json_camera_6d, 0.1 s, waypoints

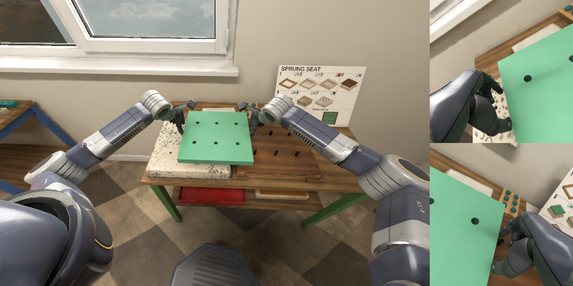R 159 -62 695, -14 62 77, 16 -76 63, 32, tips 13 14 124, 15 79 126, 6 43 74, -10 40 66, -21 39 59. L -143 -72 702, 14 63 76, 8 76 -64, 32, tips 13 -14 124, 15 -79 125, 6 -44 75, -10 -40 66, -21 -39 60. Base. Head 11 50. Camera 611, 0 -64 -77
{"right": {"position": [0.159, -0.062, 0.695], "rotation": [-0.977, -0.213, -0.011, 0.158, -0.758, 0.633], "gripper": 0.032, "thumb": [0.013, 0.014, 0.124], "index": [0.015, 0.079, 0.126], "middle": [0.006, 0.043, 0.074], "ring": [-0.010, 0.040, 0.066], "little": [-0.021, 0.039, 0.059]}, "left": {"position": [-0.143, -0.072, 0.702], "rotation": [0.987, -0.153, -0.056, 0.082, 0.761, -0.643], "gripper": 0.032, "thumb": [0.013, -0.014, 0.124], "index": [0.015, -0.079, 0.125], "middle": [0.006, -0.044, 0.075], "ring": [-0.010, -0.040, 0.066], "little": [-0.021, -0.039, 0.060]}, "base": [0.000, 0.000, 0.000], "head": [0.196, 0.870]}

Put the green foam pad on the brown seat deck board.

{"right": {"position": [0.227, -0.062, 0.695], "rotation": [-0.975, -0.220, -0.014, 0.161, -0.756, 0.634], "gripper": 0.032, "thumb": [0.020, 0.014, 0.124], "index": [0.015, 0.079, 0.125], "middle": [0.007, 0.043, 0.074], "ring": [-0.010, 0.040, 0.067], "little": [-0.021, 0.039, 0.059]}, "left": {"position": [-0.066, -0.072, 0.702], "rotation": [0.987, -0.151, -0.064, 0.075, 0.762, -0.643], "gripper": 0.032, "thumb": [0.019, -0.014, 0.124], "index": [0.015, -0.079, 0.125], "middle": [0.006, -0.044, 0.075], "ring": [-0.010, -0.040, 0.067], "little": [-0.021, -0.039, 0.060]}, "base": [0.000, 0.000, 0.000], "head": [0.184, 0.872]}
